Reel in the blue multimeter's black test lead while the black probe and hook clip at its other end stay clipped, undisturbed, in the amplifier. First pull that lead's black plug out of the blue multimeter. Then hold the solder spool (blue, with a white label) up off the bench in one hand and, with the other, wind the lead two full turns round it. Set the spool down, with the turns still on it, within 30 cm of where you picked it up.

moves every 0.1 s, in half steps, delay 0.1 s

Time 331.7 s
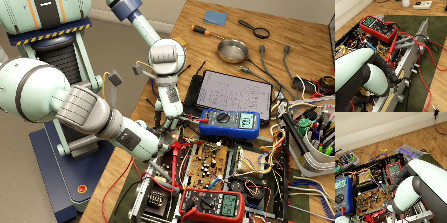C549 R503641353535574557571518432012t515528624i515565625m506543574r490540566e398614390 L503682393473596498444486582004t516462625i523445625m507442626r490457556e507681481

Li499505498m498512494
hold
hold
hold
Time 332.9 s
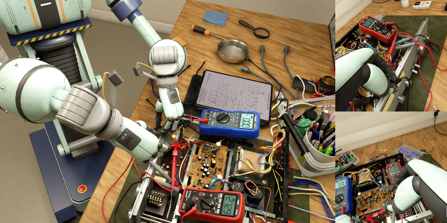C549 R503641353535574557571518432012t515528624i515565625m506543574r490540566e398614390 L504682392474597498445487582004t515462625i523444625m505443626r490457556e508680481

hold
L499498503
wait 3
L500498504500502500500t499484494
L500498504498504501500
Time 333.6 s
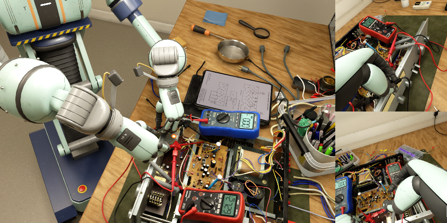C549 R503641353535574557571518432012t515528624i515565625m506543574r490540566e398614390 L504682392474597499446487583004t515462625i523444625m505443626r490457556e508680481

L501498504
L501498504500502500500
L500498504500502500500
hold
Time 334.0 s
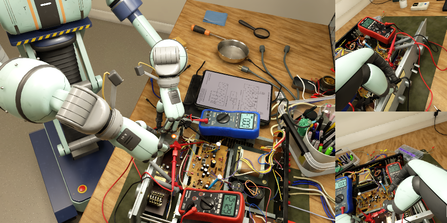C549 R503641353535574557571518432012t515528624i515565625m506543574r490540566e398614390 L504682392473596498447487584004t515462625i523444625m505443626r490457556e508680481

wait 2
Lt500492497i500503499m500506497
Lt500501500i500501500m500501500
Li500499500m500499500
hold
Lt499500500i500499500m500499500
Lt500501500i500498500m500499500
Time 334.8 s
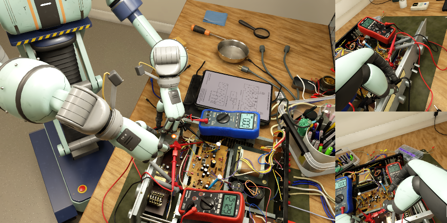C549 R503641353535574557571518432012t515528624i515565625m506543574r490540566e398614390 L504682392473596498447487584008t515465625i523443625m505441626r490457556e508680482

Lt500505500i500495500m500495500
L499498503t500508499i500493500m500493499r500502505
Lt500506499m501495499r500501505
Lr500501505
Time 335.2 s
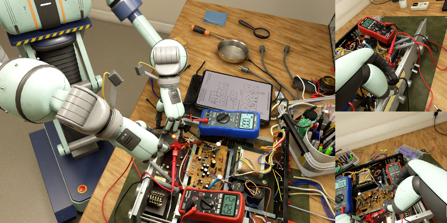C549 R503641353535574557571518432012t515528624i515565625m506543574r490540566e398614390 L504682392473596498447487584018t515470624i523437625m505436625r490458558e508680482

Lr500501505
Lr500501505
Lr500501504
hold
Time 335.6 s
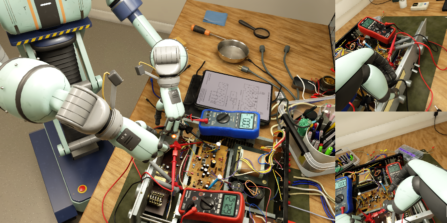C549 R503641353535574557571518432012t515528624i515565625m506543574r490540566e398614390 L504682392473596498447487584022t515472624i523436625m506435625r490459564e508680482

Lr500501501
hold
hold
L500500504493500503500i500499500m500499500
L503500507485500506500
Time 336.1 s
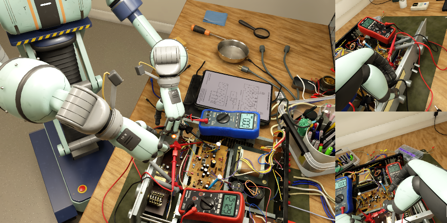C549 R503641353535574557571518432012t515528624i515565625m506543574r490540566e398614390 L504682392473596497448488584022t515472624i523435625m506435625r490460566e508681483

L506502510480502508500
L506504510475502508500
L506506510477500507500
L504504509481500506500i500501500m500501500
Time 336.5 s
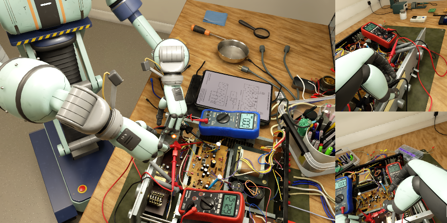C549 R503641353535574557571518432012t515528624i515565625m506543574r490540566e398614390 L506683393467593481449499586023t515472624i523435625m506434625r490460566e506687491

L502502506487500505500t500496500i500505500m500504500
L501502504493500503500
L500502504496500501500i500505500m500505500
Lt500497500i500505500m500505500
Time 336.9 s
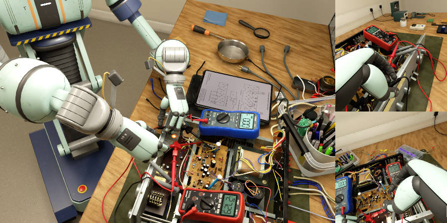C549 R503641353535574557571518432012t515528624i515565625m506543574r490540566e398614390 L506684394465590475449504586015t515468624i523439625m506438625r490460566e505689495

L499498503t500497500i500505500m500505500
Li500505500m500505500
Lt500497501i500505500m500499500
Lt500497501i500506500m500499500
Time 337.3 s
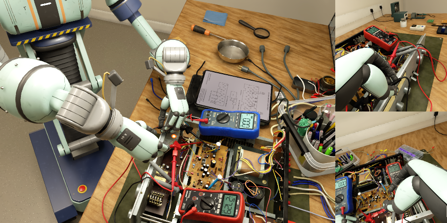C549 R503641353535574557571518432012t515528624i515565625m506543574r490540566e398614390 L506683394465590475449504586008t515466624i524444626m506442626r490460566e505689495

Lt500499499i500501499m500502499
Lt500495498i499503498m500505499r500500499
Lt500493497i498505497m500506498r500500497
hold
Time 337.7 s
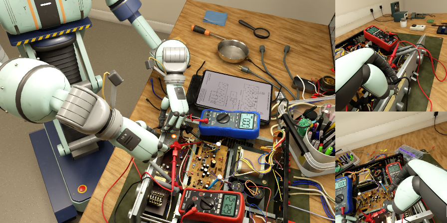C549 R503641353535574557571518432012t515528624i515565625m506543574r490540566e398614390 L506684394465590475449504586006t515465624i524445625m506442625r490460565e505689495

Lt501492498r500500497
Lr500500497
hold
Lr500500497
hold
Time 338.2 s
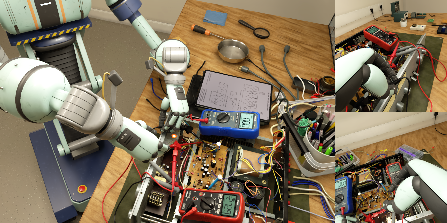C549 R503641353535574557571518432012t515528624i515565625m506543574r490540566e398614390 L506684394465590475449504586005t516464624i523445625m507443625r490460560e505689495

L496494501r500499497
L496492501502500499500
L494490502504500499500
L494488500504500499500r500499498
L494486500504500499500
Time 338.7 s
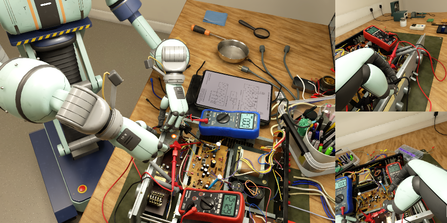C549 R503641353535574557571518432012t515528624i515565625m506543574r490540566e398614390 L506683394465591476449503586006t516465624i523446625m507443625r490459558e506689494

L494486500506500500500t500495498i500502499m499503499r500498499
L494488500508500499500r500499501
L493490498507500497500i500502500
L491492499509500496500m500503499
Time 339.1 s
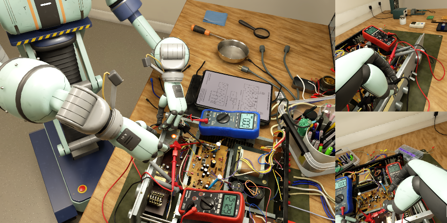C549 R503641353535574557571518432012t515528624i515565625m506543574r490540566e398614390 L504680393466592481449499586006t515465624i523446625m506443625r490457556e507686490

L492496501512500497500
L492496501512500497500
L492498501512500497500
L494500500510498498500
